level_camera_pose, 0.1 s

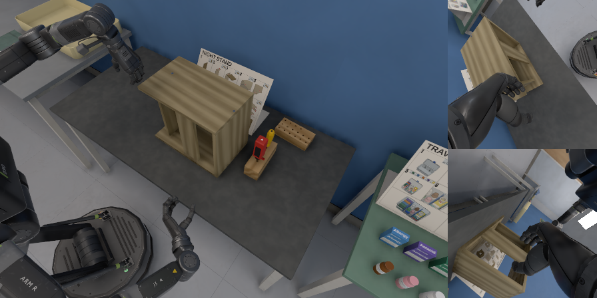R -142 881 358, 35 11 93, -94 11 33, 52, tips 15 13 125, 21 80 125, 4 81 125, -12 81 121, -27 83 109. L -371 639 775, -35 87 35, -78 -48 40, 52, tips 15 -13 124, 21 -80 125, 4 -81 125, -13 -81 122, -27 -83 109. Base. Camera 1050, 0 83 56, 100 0 0
R464720339535511593406511533052t500500500i500500500m500500500r500500500l500500500 L407660444465587535422452540052t500500500i500500500m500500500r500500500l500500500 B500500500

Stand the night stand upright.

R467720344538511592408511537052 L408660442467581549431444546052t500501500m500501500
